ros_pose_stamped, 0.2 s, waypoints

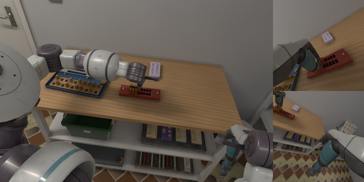R 469 -596 237, 0 0 -100, 100 0 0, 119, tips 21 -13 152, 30 130 154, 6 130 155. L 787 -117 90, 13 4 -99, -90 -41 -14, 0, tips 21 -44 153, 24 -74 155, 9 -55 79. Base. Camera 20 -418 831, 67 27 -69, 43 -90 6
right_pose: {position: {x: 0.4690, y: -0.5957, z: 0.2372}, orientation: {x: -0.707, y: -0.707, z: 0.000, w: 0.000}}
right_gripper: {position: 0.1190}
right_thumb: {thumb_x: 0.0213, thumb_y: -0.0135, thumb_z: 0.1519}
right_index: {index_x: 0.0299, index_y: 0.1296, index_z: 0.1536}
right_middle: {middle_x: 0.0057, middle_y: 0.1303, middle_z: 0.1545}
left_pose: {position: {x: 0.7871, y: -0.1175, z: 0.0903}, orientation: {x: -0.837, y: 0.543, z: -0.043, w: 0.053}}
left_gripper: {position: 0.0005}
left_thumb: {thumb_x: 0.0211, thumb_y: -0.0438, thumb_z: 0.1529}
left_index: {index_x: 0.0242, index_y: -0.0741, index_z: 0.1547}
left_middle: {middle_x: 0.0089, middle_y: -0.0551, middle_z: 0.0790}
base: {forward: 0.0000, left: 0.0000, turn_left: 0.000}

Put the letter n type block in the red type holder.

right_pose: {position: {x: 0.4691, y: -0.5956, z: 0.2373}, orientation: {x: -0.707, y: -0.707, z: 0.000, w: 0.000}}
right_thumb: {thumb_x: 0.0213, thumb_y: -0.0134, thumb_z: 0.1520}
left_pose: {position: {x: 0.7862, y: -0.1162, z: 0.0835}, orientation: {x: -0.839, y: 0.536, z: -0.063, w: 0.070}}
left_gripper: {position: 0.0000}
left_thumb: {thumb_x: 0.0234, thumb_y: -0.0598, thumb_z: 0.1475}
left_index: {index_x: 0.0269, index_y: -0.0575, index_z: 0.1490}
left_middle: {middle_x: 0.0089, middle_y: -0.0551, middle_z: 0.0789}
base: {forward: 0.0001, left: 0.0003, turn_left: 0.000}
